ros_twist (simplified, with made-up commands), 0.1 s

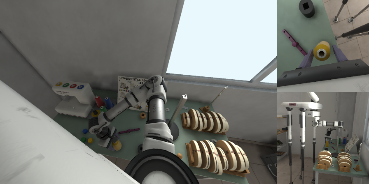R 328 257 816, 5 -31 -95, -98 -19 1, 64. Base. Head 29 46. Camera 241 39 1479, 61 33 -72, 48 -88 0

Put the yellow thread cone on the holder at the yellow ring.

twist: {linear: {x: -0.001, y: 0.000, z: 0.004}, angular: {x: -0.01, y: 0.00, z: -0.04}}
gripper: {position: 0.040}
cmd_vel: {linear: {x: 0.000, y: 0.000}, angular: {z: 0.00}}
head: {pan: 0.00, tilt: 0.00}
